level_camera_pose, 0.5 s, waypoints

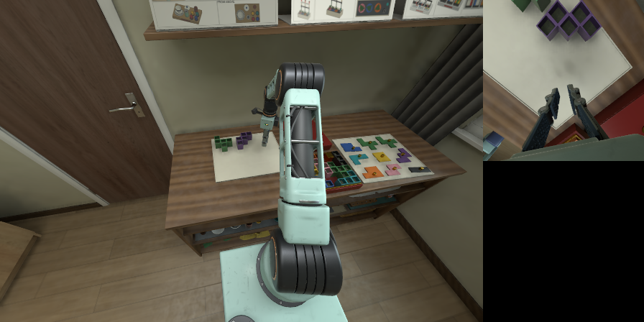R 133 627 670, 0 100 0, 32 0 95, 22. Base. Camera 733, 0 77 64, 100 0 0
R533657418500600500532500595022 B500500500

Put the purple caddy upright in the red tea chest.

R497660434499600501480499598022
